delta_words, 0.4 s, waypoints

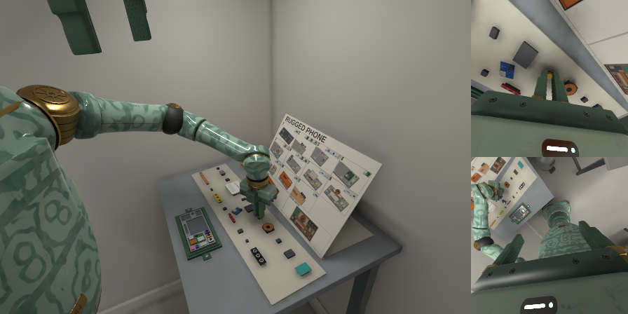R -120 6 277, 0 100 0, -5 0 -100, 110. L 30 576 612, 0 100 0, 80 0 -60, 11. Base. Camera 603, -4 50 87, 100 8 0

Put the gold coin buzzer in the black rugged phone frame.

R right 0 L left 5 up 15 away 2 tipaway 0 close 3 B500500500
